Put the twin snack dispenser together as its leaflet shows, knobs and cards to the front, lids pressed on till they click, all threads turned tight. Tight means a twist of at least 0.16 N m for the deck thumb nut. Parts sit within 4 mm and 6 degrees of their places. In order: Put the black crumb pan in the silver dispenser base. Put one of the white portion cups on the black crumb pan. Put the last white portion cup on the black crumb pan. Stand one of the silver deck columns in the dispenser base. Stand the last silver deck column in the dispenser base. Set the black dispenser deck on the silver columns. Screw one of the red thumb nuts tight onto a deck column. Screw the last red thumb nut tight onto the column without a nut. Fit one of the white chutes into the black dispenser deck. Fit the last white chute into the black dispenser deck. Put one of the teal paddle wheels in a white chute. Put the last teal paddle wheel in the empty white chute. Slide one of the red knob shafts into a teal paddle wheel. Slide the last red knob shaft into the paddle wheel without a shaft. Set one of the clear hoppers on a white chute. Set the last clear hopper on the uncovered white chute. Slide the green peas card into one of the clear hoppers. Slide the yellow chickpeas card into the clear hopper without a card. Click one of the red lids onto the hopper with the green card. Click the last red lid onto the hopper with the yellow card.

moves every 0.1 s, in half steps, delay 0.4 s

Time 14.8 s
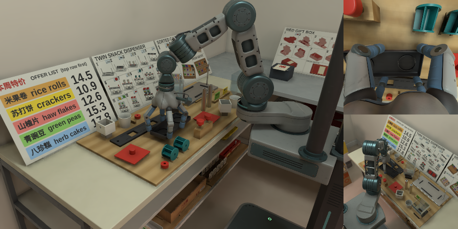C527 R498632497500600500403500477112t500435657i565500658m500566658r434500658e560529498

R512390548500502498500
R522426578500502498500
R532462607e526496530
R537482623500502500500e523498534
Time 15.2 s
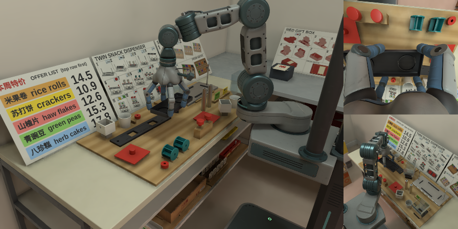C527 R499607500499600500402499478112t500435657i565500658m500566658r434500658e570527500

R538486625
R538488625500504498500
R536488625
R535488622
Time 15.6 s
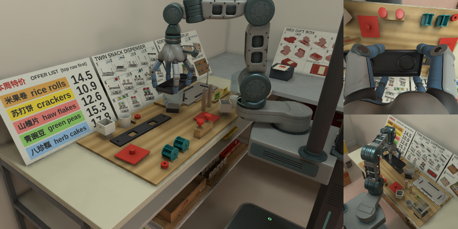C527 R505596520499600499402499479112t500435657i565500658m500566658r434500658e576526506

R537488621502502500500
R537488623502504500500
R537488623
R537488623
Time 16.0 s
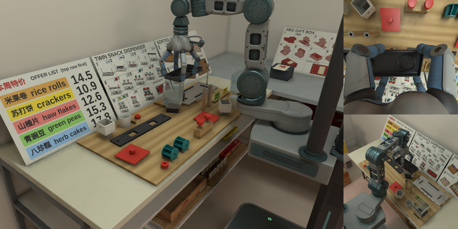C527 R513594546500600499402500481112t500435657i565500658m500566658r434500658e578526516

R537490621500502500500
R537506614500504500500
R531528603
R521568574502502500500
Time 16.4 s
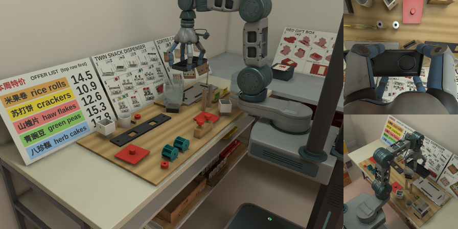C527 R521591573500600499402500482112t500435657i565500658m500566658r434500658e578527528

R511604543
R504622519502502500500
R502624509
R503614503
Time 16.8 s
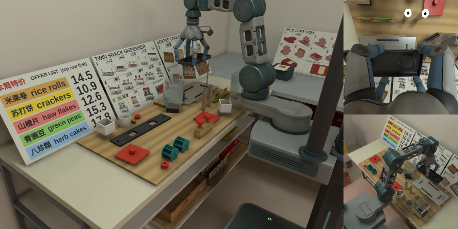C527 R527598594500600499401499484112t500435657i565500658m500566658r434500658e576530541

R502598500
R500572498i466499495m499465495r536499495
R498550498i466499495m499465495r536499495
R499526496i466499495m499465495r536499495
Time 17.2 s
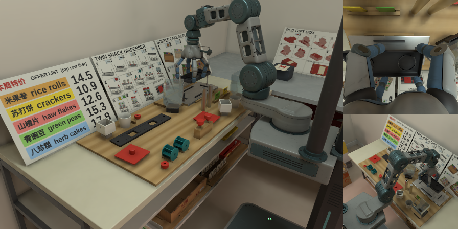C527 R528623597500600499401499485112t500435657i565500658m500566658r434500658e572532547

Ri466499495m499465495r536499495
Ri466499495m499465495r536499495
Ri466499495m499465495r536499495
R500500500i466499495m499465495r536499495
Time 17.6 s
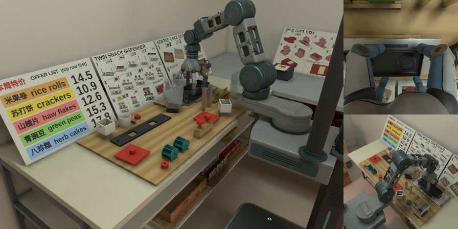C527 R528635597500600499401499485112t500435657i565500658m500566658r434500658e570535550

Ri466499495m499465495r536499495
Ri466499495m498465495r536499495
Ri466499495m498465495r536499495
Ri466499495m498465495r536499495
Ri466499495m498465495r536499495
Ri466499495m498465495r536499495
Ri466499495m498465495r536499495
R500500500i466499495m498465495r536499495
R498506500500502498500i466499495m498465495r536499495
R496512499i466499495m498465495r536499495
R496516499500502500500i466499495m498465495r536499495
R500514500i466499495m498465495r536499495
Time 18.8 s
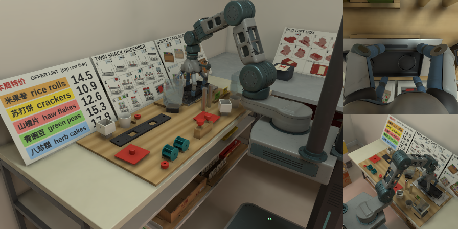C527 R528635597499600499401499485112t500435657i565500658m500566658r434500658e570535550

Ri466499495m498465495r536499495
Ri466499495m498465495r536499495
R500500500i466499495m498465495r536499495
Ri466499495m498465495r536499495
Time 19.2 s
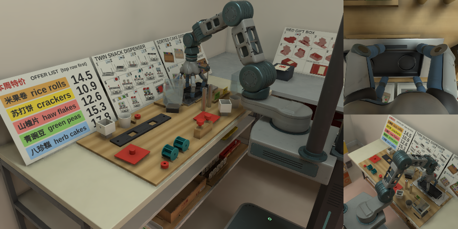C527 R528638597500600499401500486112t500435657i565500658m500566658r434500658e568536551

Rt500516500i474499498m498473498r527499498
Rt500506500i491500500m499491500r509500500
Rt500499500i501500500m500501500r499500500
Rt500497500i503500500m500503500r497500500
Rt500495500i505500500m500505500r495500500
Rt500491500i509500500m500509500r491500500
Rt500491500i509500500m500509500r491500500
Rt500496500i504500500m500504500r497500500
Rm500500499
Rt500502500
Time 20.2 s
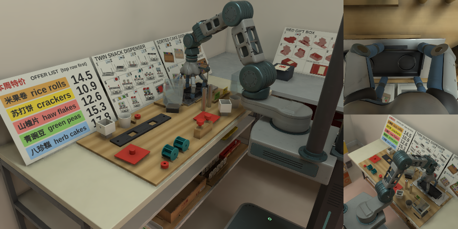C527 R528638597500600500401500486121t500430657i570500658m500570658r430500658e568536551

Rt500501500i499500500m500499500
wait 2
R500476500t500512500i489500500m500488500r511500500
R502448500
R505416497502500498500t500512500i489500500m500489500r511500500
R512400492503500497500t500512500i489500500m500489500r511500500
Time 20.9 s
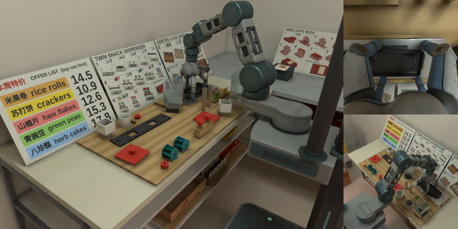C527 R528638597500600499401500486131t500425657i575500658m500575658r425500658e568536551

R534400477503500495500t500512500i489500500m500488500r511500500
R562416460502498492500t500512500i489500500m500488500r511500500e547472433
R590452442502498492500t500512500i488500500m500488500r511500500
R605486431504500491500t500505500i488500500m500489500r512500500
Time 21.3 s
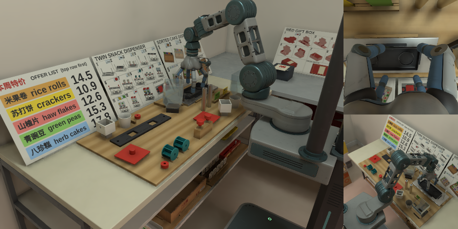C527 R529625597500600501401500487106t500438657i564500658m500564658r436500658e573532545

R614502427504500491500t500505500i495500500m500495500r505500500
R616504427502500490500i495500500m500495500r506500500
R618508427502500490500t500504500i494500499m500495499r505500499
R611512432502500490500t500511498i483500496m500484496r516500496
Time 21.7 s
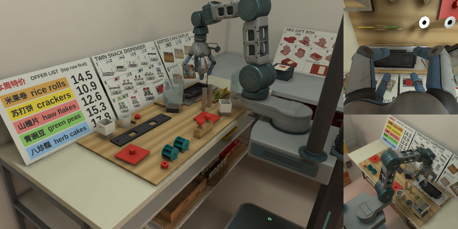C527 R543611587504600503401505486077t500453658i551500658m500550658r449500658e586526529

R575518455502500492500t500500499i499500500m500499500r502500500
R535524479t500497500
R516526493499500494500
R515524495
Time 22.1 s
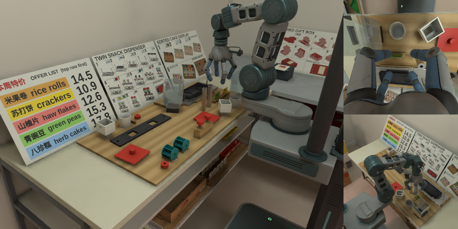C527 R568612573509599507401510486067t500457658i543500658m500543657r456500658e603529509

R515522495i501500500e490500492
R513522497m500501500r499500500e462496477
R509524496500500498500e432490467
R511530494e425486476
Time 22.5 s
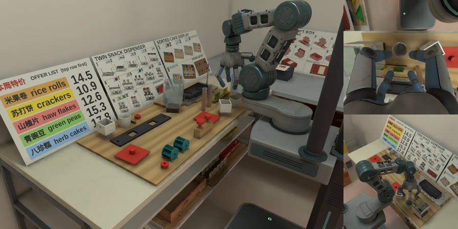C527 R576617568512599508402513486067t500457657i543500658m500542658r458500658e606530507

R513538497e436486492
R510532500e458490503
hold
hold
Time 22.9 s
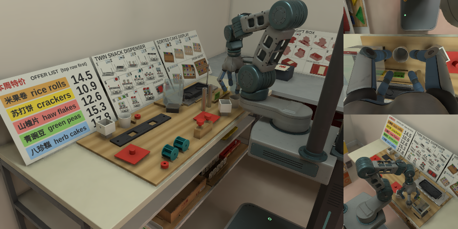C527 R578622567513599507402514486068t500456657i543500658m500543658r457500658e594529502

hold
hold
hold
hold
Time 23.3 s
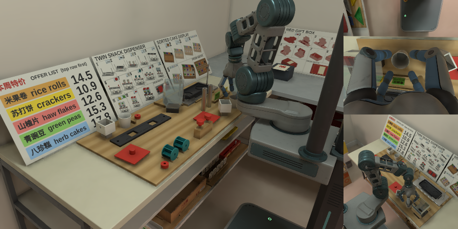C527 R580627567513599508402514486068t500456657i543500658m500543658r457500658e589527502

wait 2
R502512502e490496508
R503524505e481494514
R503532503e477494520
R505532503e479496520
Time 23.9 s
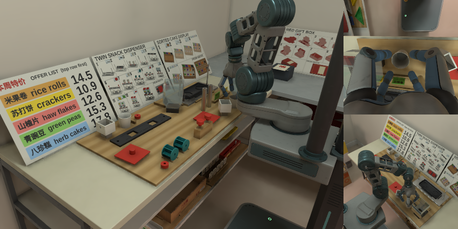C527 R580627567514599508402515486068t500456657i543500658m500543658r457500658e589527502

R506528501e486496519
R502520500e491498514
R502510500e494498507
hold
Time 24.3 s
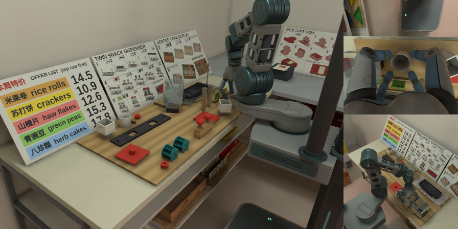C527 R581633568514599508402514486068t500456657i543500658m500543658r457500658e585526506

R500500500
hold
Rt500505500i494500500m500494500r507500500
Rt500511500i488500500m500488500r512500500
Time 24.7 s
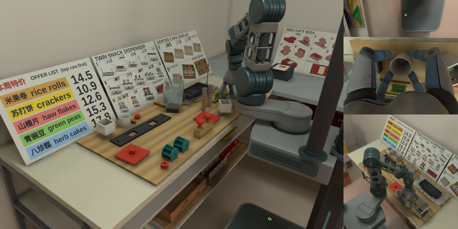C527 R581636568513599508402514486068t500456657i543500658m500543658r457500658e583526508

Rt500511500
Rt500503499i494500498m500494498r506500498
Rt500504498i491500496m500491496r509500496
Rt500507497i488500495m500487495r512500495
Rt500507498m500489496
hold
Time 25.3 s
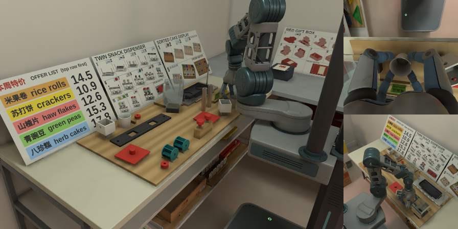C527 R581636568514599508402515486051t500465658i535500658m500535658r466500658e583526508

hold
R496476499
R492448498500502500500e498500461
R486420499500508500500e496502452
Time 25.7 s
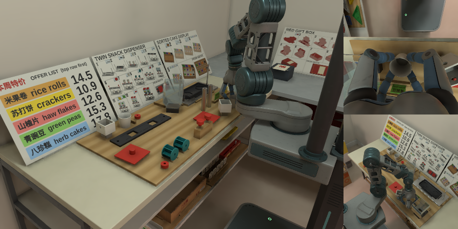C527 R581636568514599508402515486049t500466656i534500657m500534657r467500657e583526508

R476402505500516500500e499502465
R462398526500522500500
R448410550498526500500
R436454578498528502500
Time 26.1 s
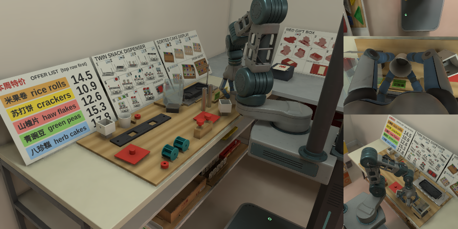C527 R580626568514599508402514488049t500466656i534500657m500534657r467500657e583526502

R429500601498528502500
R429528611498528500500
R428536613500528500500
R429538611502528500500
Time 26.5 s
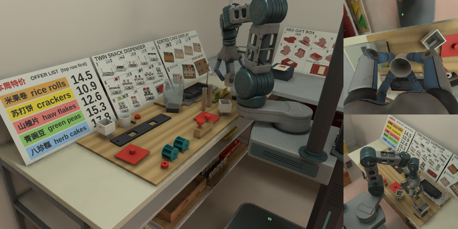C527 R569609577514599505401514506049t500466656i534500657m500534657r467500657e581526508

R431540610502526500500
R440548597502520500500
R452552580504516501500
R469550550
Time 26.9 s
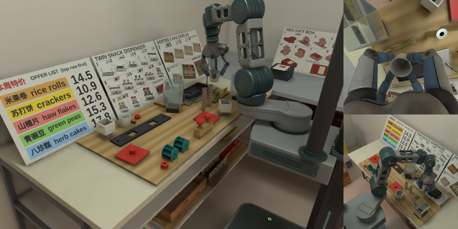C527 R554615600516599501405515526049t500466656i534500657m500534657r467500657e570532536

R484544527502502502500
R494526511
hold
R500502500
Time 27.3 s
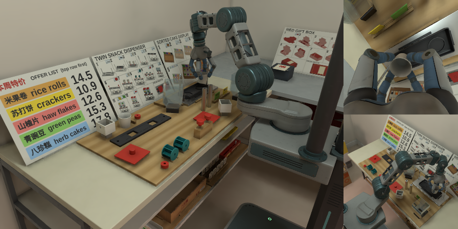C527 R544625617517599500409516537049t500466656i534500657m500534657r467500657e562543554

hold
hold
hold
hold
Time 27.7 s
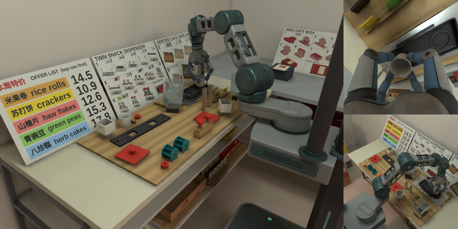C527 R543628618516599500408515537049t500466656i534500657m500534657r467500657e561545556

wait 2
R500508500
R500516498
R500520498
R500518500
hold
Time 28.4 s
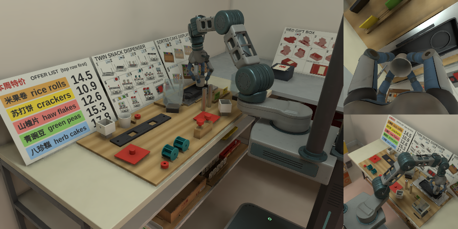C527 R543629618516599500408515537049t500466656i534500657m500534657r467500657e561545556

hold
hold
Rt500504499i492500498m500492498r508500498
Rt500501499i497500499m500497499r503500499
